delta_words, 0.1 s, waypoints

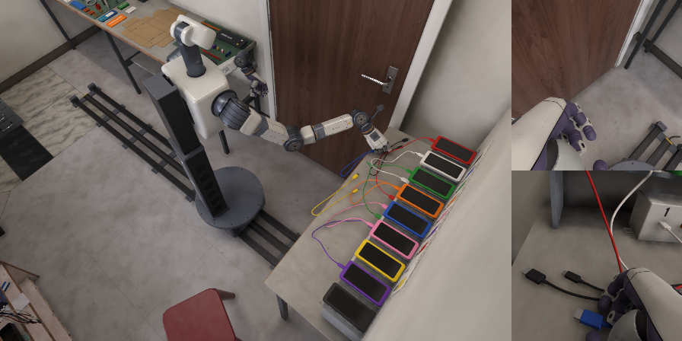R 494 1328 963, 41 89 20, 45 0 -89, 15, tips 18 26 106, 17 68 108, 6 44 74, -10 40 66, -21 39 60. L -114 1263 1285, -14 74 -66, -81 -46 -35, 14, tips 17 -26 106, 17 -67 108, 7 -43 74, -10 -40 66, -21 -39 60. Base. Camera 2104, -9 84 54, 99 10 0

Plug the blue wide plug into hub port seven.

R down 2 tipaway 0 close 6t500505500i501496500m500500500r500501500l500500500 L right 1 tipaway 0 open 1t500501501i500500500m500500500r500500500l501500499 B500500500
